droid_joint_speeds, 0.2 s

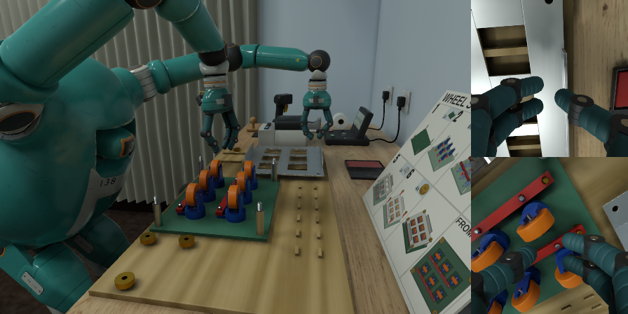R joints 154 33 -102 102 119 -68 32, 404 76 883, 4 -1 -100, 52 85 2, 23, tips 0 -20 145, 12 19 147, -12 20 146. L joints 127 67 -103 58 -67 83 7, 651 365 849, 0 -1 -100, 99 -13 0, 10, tips 0 13 144, 12 -14 145, -12 -13 146. Torso joints 333. Base. Camera 614 -671 1083, -22 93 -29, 98 22 -4

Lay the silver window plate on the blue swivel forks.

[-0.07, -0.80, 0.11, -1.13, 0.23, -0.25, 1.27, 0.84, 0.000, 0.019, -0.001, 0.000, -0.019, -0.001, 0.000, -0.018, -0.001, -0.09, -0.27, 0.00, -0.59, 0.08, 0.07, 0.09, 0.87, 0.000, 0.000, 0.000, 0.000, 0.000, 0.000, 0.000, 0.000, 0.000, -0.002, 0.000, 0.000, 0.00]
